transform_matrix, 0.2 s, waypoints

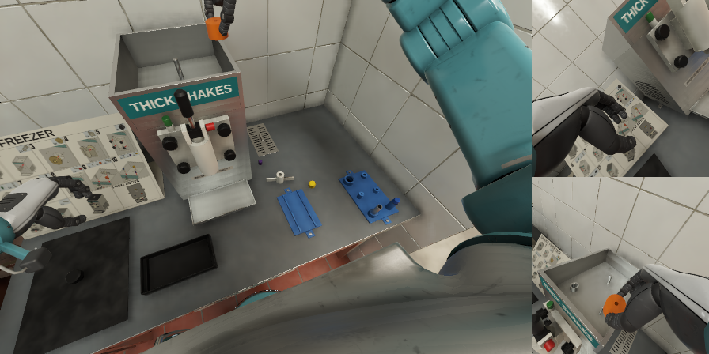R 579 -94 1211, -9 33 -94, 97 26 -1, 19, tips 15 22 124, 15 68 125, 6 45 63. L 449 278 968, 31 -5 -95, -94 16 -31, 36, tips 16 -21 124, 24 -72 125, 6 -72 125. Base. Camera 138 -25 1345, 53 -20 -82, -35 -94 0
right matrix: -0.241 0.966 -0.094 0.579 0.908 0.259 0.329 -0.094 0.342 -0.006 -0.940 1.211; gripper: 0.019; thumb: 0.015 0.022 0.124; index: 0.015 0.068 0.125; middle: 0.006 0.045 0.063
left matrix: -0.171 -0.937 0.305 0.449 -0.985 0.163 -0.053 0.278 0.000 -0.310 -0.951 0.968; gripper: 0.036; thumb: 0.016 -0.021 0.124; index: 0.024 -0.072 0.125; middle: 0.006 -0.072 0.125
base: 0.000 0.000 0.000

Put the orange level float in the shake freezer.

right matrix: -0.241 0.967 -0.086 0.611 0.906 0.256 0.338 -0.063 0.349 0.003 -0.937 1.149; gripper: 0.004; thumb: 0.018 0.038 0.121; index: 0.017 0.053 0.121
left matrix: -0.167 -0.935 0.314 0.449 -0.986 0.159 -0.053 0.278 0.000 -0.318 -0.948 0.968; index: 0.024 -0.072 0.126
base: -0.001 0.000 0.000
